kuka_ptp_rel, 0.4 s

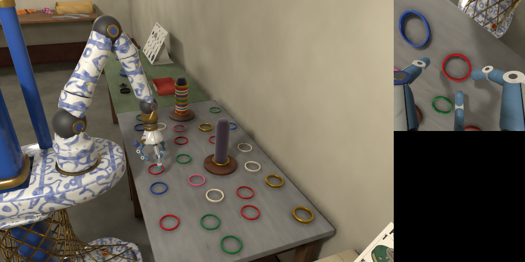R joints -35 31 -16 136 -6 17 -67, 355 67 39, 2 -18 -98, -8 98 -18, 72, tips 0 -69 146, 27 16 132, -28 16 133. Torso joints 557. Base. Camera 168 -989 837, 29 80 -52, 95 -33 2

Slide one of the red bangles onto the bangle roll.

PTP_REL {A1 0.14, A2 3.56, A3 0.80, A4 -0.23, A5 0.38, A6 -3.23, A7 0.74}
GRIP(72.7)
